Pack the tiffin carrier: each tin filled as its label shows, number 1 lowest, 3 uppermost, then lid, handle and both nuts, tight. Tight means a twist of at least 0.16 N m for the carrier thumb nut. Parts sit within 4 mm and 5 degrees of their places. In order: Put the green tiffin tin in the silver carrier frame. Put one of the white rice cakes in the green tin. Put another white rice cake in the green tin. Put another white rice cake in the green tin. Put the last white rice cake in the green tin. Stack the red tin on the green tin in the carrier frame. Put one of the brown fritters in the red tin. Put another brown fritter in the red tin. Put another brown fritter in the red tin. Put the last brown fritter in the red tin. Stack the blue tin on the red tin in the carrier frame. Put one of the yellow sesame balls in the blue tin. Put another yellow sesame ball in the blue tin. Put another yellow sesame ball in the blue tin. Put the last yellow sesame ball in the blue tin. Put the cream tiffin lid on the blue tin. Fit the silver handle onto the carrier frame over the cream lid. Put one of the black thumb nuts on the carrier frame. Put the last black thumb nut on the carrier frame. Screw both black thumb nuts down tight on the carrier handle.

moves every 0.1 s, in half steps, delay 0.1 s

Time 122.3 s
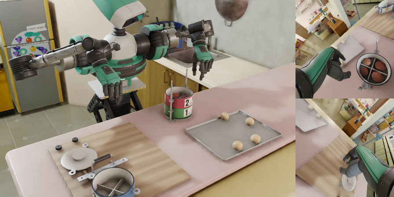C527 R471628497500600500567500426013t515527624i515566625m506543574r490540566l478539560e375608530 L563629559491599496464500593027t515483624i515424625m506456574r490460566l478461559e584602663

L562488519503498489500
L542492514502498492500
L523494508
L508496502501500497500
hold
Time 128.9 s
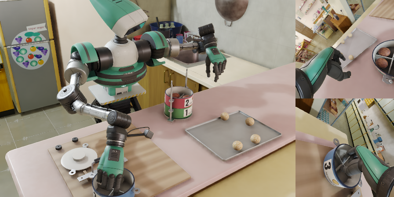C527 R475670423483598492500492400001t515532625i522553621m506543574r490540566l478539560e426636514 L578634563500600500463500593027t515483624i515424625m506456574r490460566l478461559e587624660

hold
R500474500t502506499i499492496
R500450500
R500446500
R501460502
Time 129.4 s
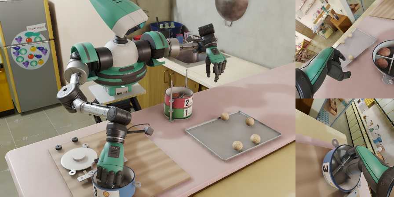C527 R475665422483598492500492400001t515531626i523549619m506543574r490540566l478539560e426635514 L578634563500600500463500593027t515483624i515424625m506456574r490460566l478461559e587624660

R500478500
hold
hold
hold
hold
R519486524500492500500e489492497
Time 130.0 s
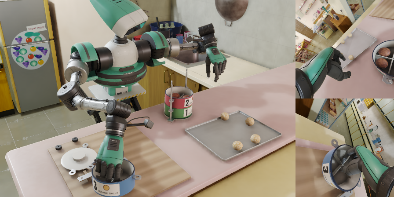C527 R475660422483598492500492400001t515531626i523549619m506543574r490540566l478539560e427632513 L578634563500600500463500593027t515483624i515424625m506456574r490460566l478461559e587624660

R542474545502486499500e488494499
R558464562503480501500
R567462571503478501500
R571460573503476501500
R570460571503476501500
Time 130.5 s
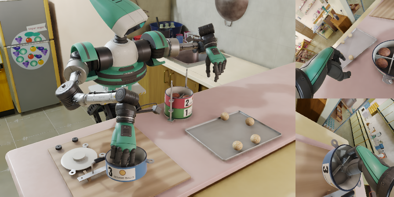C527 R486654434484598490514492401001t515531626i523549619m506543574r490540566l478539560e425632513 L578634563500600500463500593027t515483624i515424625m506456574r490460566l478461559e587624660

R570458571503476501500
R569458574503476501500e525484500
R569458574503476501500e528482501
R568462575504476500500e533486503
R567462578504476500500e534486504
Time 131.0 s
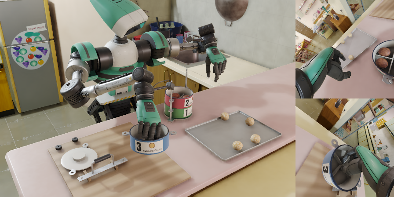C527 R507642456485598488538495408001t515531626i523549619m506543574r490540566l478539560e433629514 L578634563500600500463500593027t515483624i515424625m506456574r490460566l478461559e587624660

R563462580503476501500e532484505
R558462582503476501500
R554464584503476501500
R552464588503476501500
R549466592503476501500
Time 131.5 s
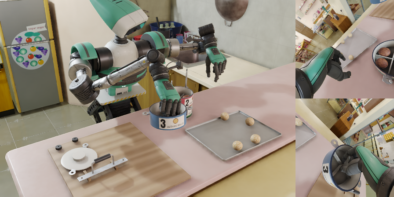C527 R524633478487598487558497418001t515531626i523549619m506543574r490540566l478539560e442625515 L578634563500600500463500593027t515483624i515424625m506456574r490460566l478461559e587624660

R544468594501476502500
R539470595501476502500
R538470596503476501500e532478512
R539468597504476503500e523458513
R539468597502476504500e517440514
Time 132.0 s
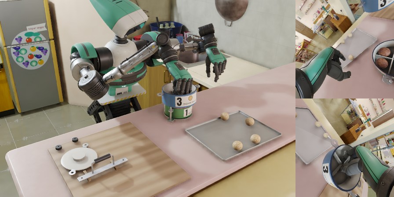C527 R534625501489598486573499432001t515531626i523549619m506543574r490540566l478539560e449622518 L578634563500600500463500593027t515483624i515424625m506456574r490460566l478461559e587624660

R538470596501476502500e517436516
R538472596503476501500e518434520
R537472594503476501500e527452524
R534472597503476501500e536468528
R527484601504474503500e528468526
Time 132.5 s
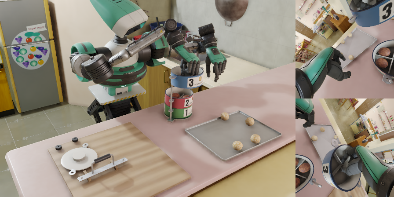C527 R546617529490598484588501452001t515531626i523549619m506543574r490540566l478539560e457605525 L578634563500600500463500593027t515483624i515424625m506456574r490460566l478461559e587624660

R511502601504470503500e513476516
R492528595501468502500
R474546573501470502500
R464554551503476501500
R466546530503484501500
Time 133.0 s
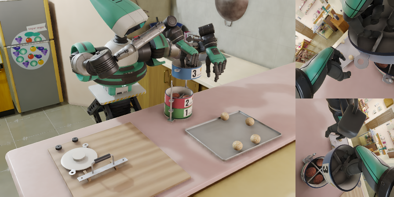C527 R546623553492598483597504477001t515531626i523549619m506543574r490540566l478539560e457607524 L578634563500600500463500593027t515483624i515424625m506456574r490460566l478461559e587624660

R475532516501490502500
R486516508
hold
hold
R500500500
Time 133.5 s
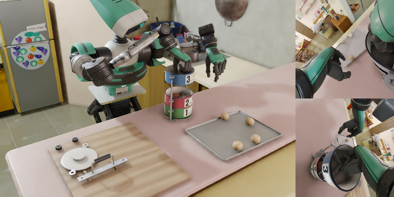C527 R541629556493598483599504484001t515531626i523549619m506543574r490540566l478539560e455610522 L578634563500600500463500593027t515483624i515424625m506456574r490460566l478461559e587624660

hold
hold
hold
R500504500503500501500
R500510500
R500512500
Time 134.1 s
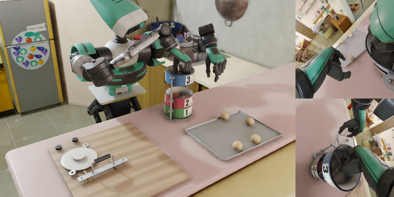C527 R541630556492598484599505484001t515531626i523549619m506543574r490540566l478539560e455610522 L578634563500600500463500593027t515483624i515424625m506456574r490460566l478461559e587624660

R500512500
R498512501
R498510501
R500510500
R500508500
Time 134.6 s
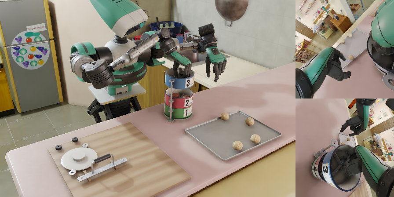C527 R541634556492598484599505484001t515531626i523549619m506543574r490540566l478539560e455613521 L578634563500600500463500593027t515483624i515424625m506456574r490460566l478461559e587624660

R500504500
hold
hold
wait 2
R500516500
R500534500
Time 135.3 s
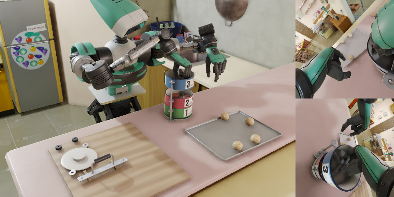C527 R541636556492598484599505484001t515531626i523549619m506543574r490540566l478539560e455614521 L578634563500600500463500593027t515483624i515424625m506456574r490460566l478461559e587624660

R500540500
R500534500
R498526501
R498518501
hold
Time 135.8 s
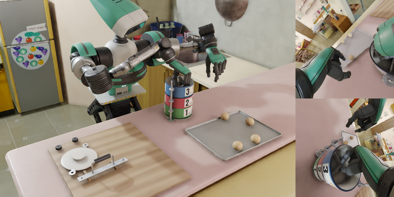C527 R541644556492598484599505484001t515531626i523549619m506543574r490540566l478539560e454618520 L578634563500600500463500593027t515483624i515424625m506456574r490460566l478461559e587624660

hold
hold
hold
hold
hold
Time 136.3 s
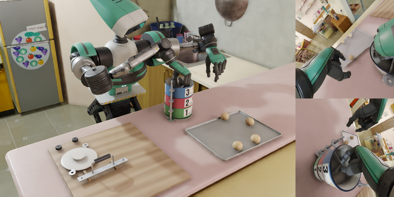C527 R541645556492598484599505484001t515531626i523549619m506543574r490540566l478539560e454618520 L578634563500600500463500593027t515483624i515424625m506456574r490460566l478461559e587624660

hold
R500500500t501506499i498495497 Lt500502500i500498500
Rt500502500i499498499 Lt500503500i500497500
Rt500499500i501500500
Ri501501500
Rt501498500i501502501
hold
Rt500498499i500506502
Rt501496499i499510504
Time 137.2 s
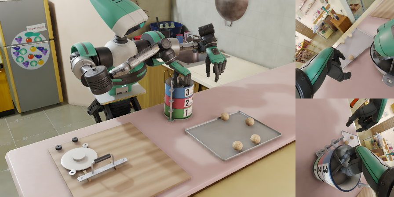C527 R541645556492598484599505484004t515528626i524551620m506543574r490540566l478539560e454618520 L578634563500600500463500593031t514485624i515421625m506456574r490460566l478461559e587624660

Rt500497499i499508503
Rt500497499i498506502
R500498500t500500499i496505502
R500474500t500501500i495505502e501482502
R497442499t500502500e502468504 L502500499
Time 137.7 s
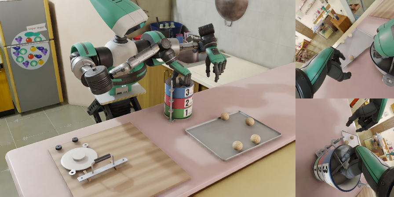C527 R541645556492598484599505484013t515525624i520563624m506543574r490540566l478539560e454618520 L578634563500600500463500593031t514485624i515421625m506456574r490460566l478461559e587624660

R487422484502496499500i496501500e491464500 L508506482500504496500
R473418467502494499500i497501500 L519516456502508490500
R460422447504492498500t500501500i499501500 L530526429502514487500
R450430436504490500500i499501500 L536534415503516485500
R437452429504488500500 L539538408502518483500
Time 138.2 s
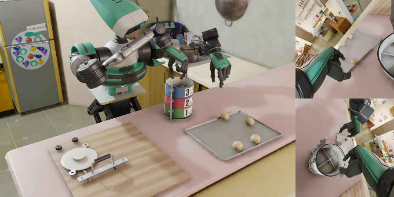C527 R535624548494599485599504489013t515527625i516566625m506543574r490540566l478539560e448611519 L584638553507600501470501595032t514485624i515421625m506456574r490460566l478461559e588626652

R427474428504488498500 L541538408501518481500
R422500431504490500500 L540536410501518481500e495510432
R420520432504490500500 L540536410501518481500
R420530432504490500500 L542536409501518481500
R420532432504490500500 L542538409501518481500
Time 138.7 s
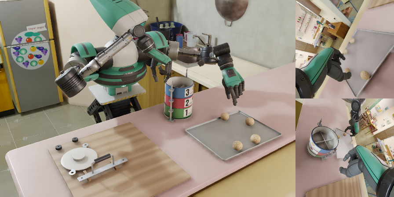C527 R515622529497599488600503499012t515527625i515566625m506543574r490540566l478539560e427617513 L595648528523597501487502599032t514485624i515421625m506456574r490460566l478461559e587630632

R421532433504490500500e405532505 L542536409501518481500
R419532434504490500500e407526513 L540536410499518482500
R419532434503490501500 L539534416499518482500
R419530434503490501500 L537530421499518482500
R421534433504490500500 L531526436500514487500
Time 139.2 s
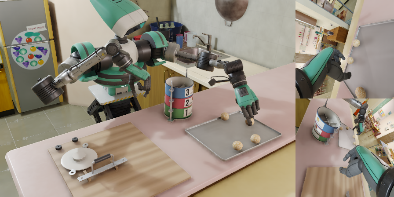C527 R493631511498600491600503509012t515527625i515566625m506543574r490540566l478539560e402627515 L607658504537593498503500600032t514485624i515421625m506456574r490460566l478461559e581632612

R421534433504490500500 L523518454499510489500
R422536435504488500500 L514510472498506492500
R423536437504488500500 L508504485
R423538437503490501500 L505500493
R422540435503490501500e462498523
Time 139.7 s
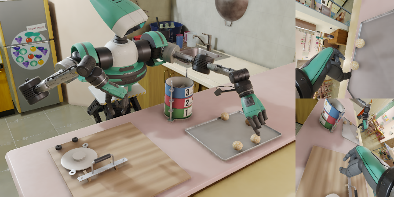C527 R470642492500600495598501520012t515527625i515566625m506543574r490540566l478539560e383631524 L611662495543590496510500600032t514485624i515421625m506456574r490460566l478461559e574631600

R422540435503490501500
R424540434503490501500
R425538436504490500500
R425540436504490500500
R431536444503490501500
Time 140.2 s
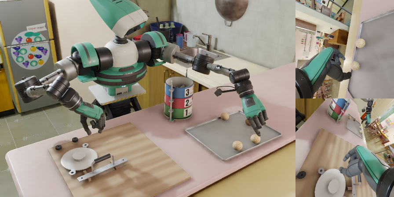C527 R449653474501600499596500529012t515527625i515566625m506543574r490540566l478539560e379632527 L611662495544590495510500600032t514485624i515421625m506456574r490460566l478461559e574631600

R443530453501492502500
R462520468500494500500
R478512480
R489504492
hold
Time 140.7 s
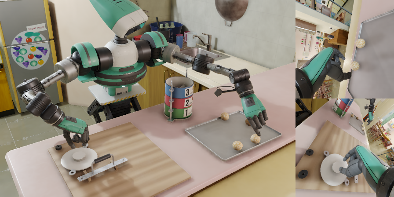C527 R439658467501600500594499533012t515527625i515566625m506543574r490540566l478539560e381633525 L611662495544590496510500600032t514485624i515421625m506456574r490460566l478461559e574631600

hold
R500500500
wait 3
L501516502t501497500i501501500
L502534504t501496500i501503500m500500499r500500498l501500499
L502542504t500497500i500502500m501500500r500500499l501500500
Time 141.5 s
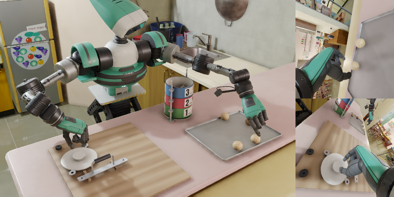C527 R439658467501600500594499533012t515527625i515566625m506543574r490540566l478539560e381633525 L611663495544590495510500600031t515485624i515421625m506456574r490460566l478461559e574632600

L501538502t500501500r499500500
L500532500t500501500m500500501r500500501l500500501
L500520500e501502502
L498510501
L501502502
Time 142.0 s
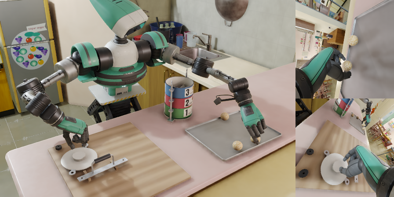C527 R439658467501600500594499533012t515527625i515566625m506543574r490540566l478539560e381633525 L612673495544590496510500600029t515483624i515423625m506456574r490460566l479461559e574635602

hold
hold
hold
Lt500495500i500504501
hold
Lt500495500i500504500
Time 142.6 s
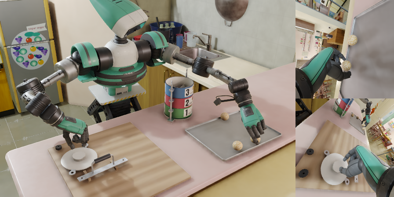C527 R439659467500600500594499533012t515527625i515566625m506543574r490540566l478539560e381633525 L612673495544590496510500600026t515481624i515425625m506456574r490460566l479461559e574635602

Lt500496500i500506500
Lt500496500i500507500
Lt500501500i500501500
Lt500498499i500502499m500500499r500500499l500500499
Lt500497499m500500498r500500498l500500498
L496484505t500494499i500504499m500500497r500500497
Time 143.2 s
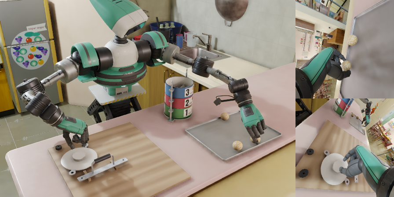C527 R439659467500600500594499533012t515527625i515566625m506543574r490540566l478539560e381633525 L612673495544590496510500600021t515478624i515428625m506456573r490460565l479461559e574635602

L488456511m500500497
L474436528500496500500i500505500r500499498l500499499
L451436549500492500500
L437444564500490500500
L433448570500488500500
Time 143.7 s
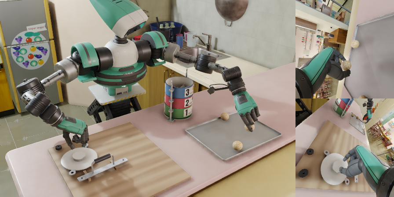C527 R439659466501600500594499533012t515527625i515566625m506543574r490540566l478539560e381633525 L604660503544590497506501600020t515477624i515428626m506456570r490459563l478460557e579633608

L433448570503488501500e523484551
L430448569503490501500
L428448568503490501500
L428450568501488502500
L429450570501488502500
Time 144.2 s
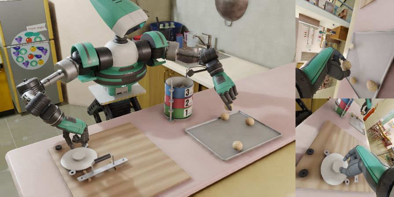C527 R439659467501600500594499533012t515527625i515566625m506543574r490540566l478539560e381633525 L585646521544590501497501600020t515477624i515429626m506456570r490459563l478460557e585630621

L429450570503488501500
L428452568503488501500e504474507
L428450568501488502500
L428452568501490502500
L428452568502490499500e499464494
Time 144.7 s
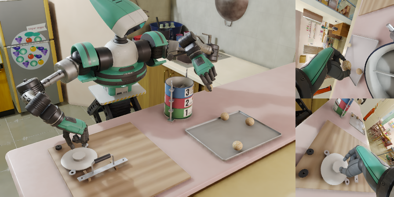C527 R439659467500600500594499533012t515527625i515566625m506543574r490540566l478539560e381633525 L566633540544590505486501599020t515477624i515429626m506456570r490459563l478460557e586625625

R500498500 L428462568502490499500e498444501
L431482566503488501500e497432511
L444498557503490501500e497442515
L461506541501494502500e496460514
L477510526501496502500e499478512
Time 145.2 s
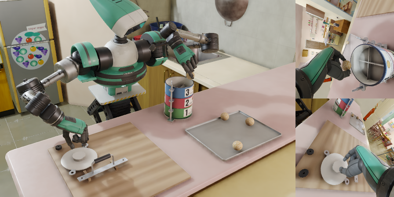C527 R439658467501600500594499533012t515527625i515566625m506543574r490540566l478539560e381633525 L549628557544589509478501598020t515477624i515429626m506456570r490459563l478460557e586612627

hold
hold
hold
L498498501
hold
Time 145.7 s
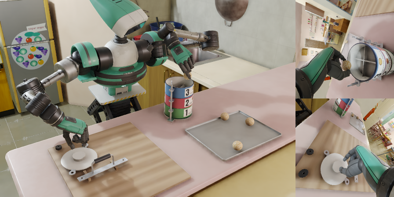C527 R439658466500600500594499533012t515527625i515566625m506543574r490540566l478539560e381633525 L548629559543590510477500597020t515477624i515429626m506456570r490459563l478460557e586609628

hold
hold
L501524502e501498511
L502548504e504502520
L505556504e506514520
L504552503e505516513
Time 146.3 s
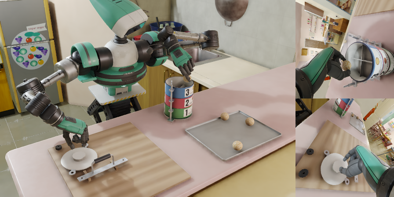C527 R439659466500600500594499533012t515527625i515566625m506543574r490540566l478539560e381633525 L548634559543590510477500597020t515477624i515429626m506456570r490459563l478460557e586609630

L503544501e506516511
L500532500
L500516500
L498504501
hold
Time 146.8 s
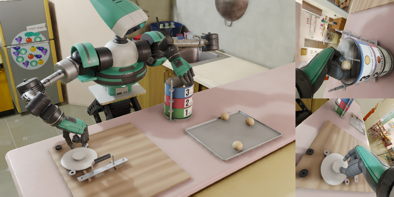C527 R439658466500600500594499533012t515527625i515566625m506543574r490540566l478539560e381633525 L548644559543590510477500597020t515477624i515429626m506456570r490459563l478460557e587612632

hold
hold
Lt500497500i501504499
Lt500499500i500501500
Lt500501500i500499500
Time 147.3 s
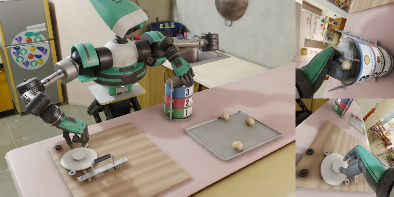C527 R439658466500600500594499533012t515527625i515566625m506543574r490540566l478539560e381633525 L548644560543590510477500597020t515478624i515429626m506456570r490459563l478460557e587612632

Lt500501500i500498500
Lt500502500i500498500
Lt500502500i500498500
Li500498500
hold
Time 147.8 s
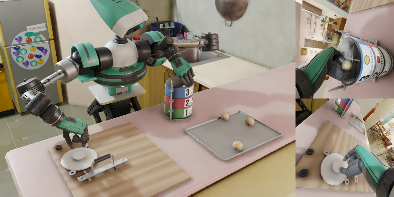C527 R439658466500600500594499533012t515527625i515566625m506543574r490540566l478539560e381633525 L548644560543590510477500597024t515480624i515426626m506456570r490459563l478460557e587612632

L500494500
L500468500
L503438501501500502500i500499500m500500501r500500501l500500501
L517416502499500507500i500500499m500500502r500500502
L534412504495500516500i500501500m500500503
L562438496493502524500r500500502l500500501
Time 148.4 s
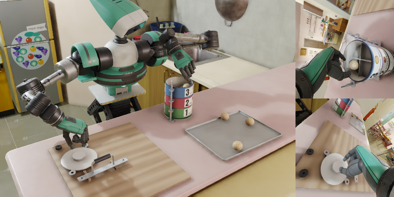C527 R439658466501600500594499533012t515527625i515566625m506543574r490540566l478539560e381633525 L549632559541591510477500597025t515481624i515425626m506456571r490459563l478460557e587609633

L583472485491502530500i500501500m500500502
L591512471489500531500r500501501
L591540462489500531500l501501501
L591552458491500530500e502532542
L590554456490500528500e500522530
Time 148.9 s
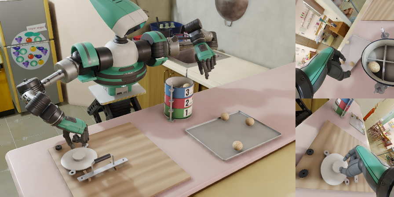C527 R439658467501600500594499533012t515527625i515566625m506543574r490540566l478539560e381633525 L571630553513599501477502597024t515481624i515426625m506457574r490460566l478461559e588617649

L588556457488500529500e500524513
L588558457488502529500e501526502
L588560457490502528500
L586560456490500528500
L584562457490500528500
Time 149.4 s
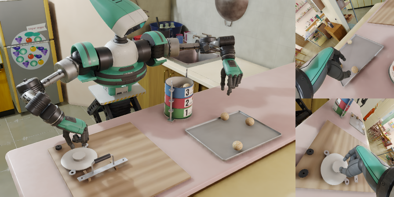C527 R439658466501600500594499533012t515527625i515566625m506543574r490540566l478539560e381632525 L593643542489599493477504597024t515481624i515426625m506457574r490460566l479461559e588622649

L583562456490500528500
L578560458491500525500
L566556462492500523500
L548542472493500517500
L530530479495502512500
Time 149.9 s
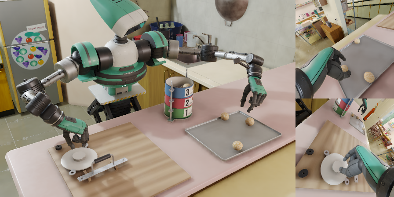C527 R439658466500600500594500533012t515527625i515566625m506543574r490540566l478539560e381632525 L614658531464592485476506597024t515481624i515426625m506457574r490460566l479461559e588629635

L514514488
hold
L500498500500498500500
hold
L498500501500500500500
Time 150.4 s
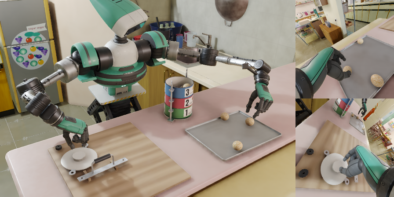C527 R439658467501600500594499533012t515527625i515566625m506543574r490540566l478539560e381632525 L618662528459590483475507597024t515481624i515426625m506457574r490460566l479461559e587631629

hold
hold
hold
L502524504t500503500i500497500
L503548505
L502552504
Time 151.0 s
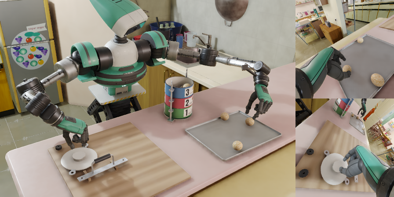C527 R439658467501600500594499533012t515527625i515566625m506543574r490540566l478539560e381632525 L618666529459590483476507597026t515482624i515424625m506457574r490460566l479461559e587632629

L501538502e501508502
L500520500
L500506500
hold
hold
hold
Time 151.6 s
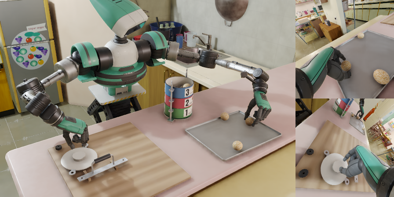C527 R439658467501600500594499533012t515527625i515566625m506543574r490540566l478539560e381633525 L618673529459590483476507597029t514483624i515423625m506457574r490460566l479461559e586634629

Lt501494500i500505500
hold
Li500505500
Lt500496500i500505500
Lt500496500i500505500
Lt500498499i500503499m500500499
L496484502m500500498r500500498l500500499
